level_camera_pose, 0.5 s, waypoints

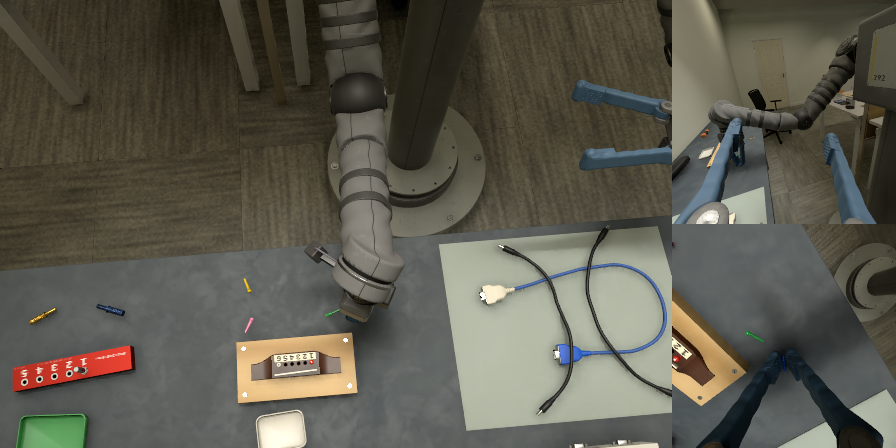R 35 989 191, 0 100 0, 41 0 91, 6. L 343 707 390, -99 7 15, 17 29 94, 124. Camera 1001, -1 95 32, 100 1 0
R509747298500600500541500591006 L586677348401507515517529594124

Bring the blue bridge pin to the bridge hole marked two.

R506741295499600499538501592007 L586677347
